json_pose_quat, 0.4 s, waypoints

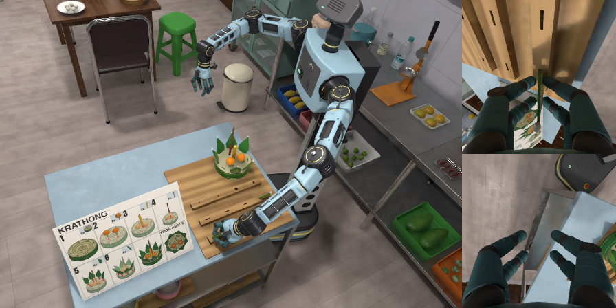R 517 -261 952, 5 17 -98, -59 80 11, 36, tips 19 -26 131, 19 26 131, -19 26 131, -19 -26 131. L 544 506 868, 40 -31 -86, -27 86 -44, 8, tips 19 13 131, 19 -12 130, -19 -12 130, -19 12 130. Base. Camera 749 1115 2076, -20 -63 -75, -98 18 11
{"right": {"position": [0.517, -0.261, 0.952], "rotation": [0.048, -0.307, 0.948, 0.073], "gripper": 0.036, "thumb": [0.019, -0.026, 0.131], "index": [0.019, 0.026, 0.131], "middle": [-0.019, 0.026, 0.131], "ring": [-0.019, -0.026, 0.131]}, "left": {"position": [0.544, 0.506, 0.868], "rotation": [0.175, -0.177, 0.948, -0.197], "gripper": 0.008, "thumb": [0.019, 0.013, 0.131], "index": [0.019, -0.012, 0.130], "middle": [-0.019, -0.012, 0.130], "ring": [-0.019, 0.012, 0.130]}, "base": [0.000, 0.000, 0.000]}

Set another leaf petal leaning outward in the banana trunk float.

{"right": {"position": [0.516, -0.261, 0.952], "middle": [-0.019, 0.025, 0.131], "ring": [-0.019, -0.025, 0.131]}, "left": {"position": [0.545, 0.503, 0.859], "rotation": [0.177, -0.177, 0.948, -0.196], "gripper": 0.012, "thumb": [0.019, 0.014, 0.132], "index": [0.019, -0.014, 0.131], "middle": [-0.019, -0.015, 0.132], "ring": [-0.019, 0.015, 0.132]}}
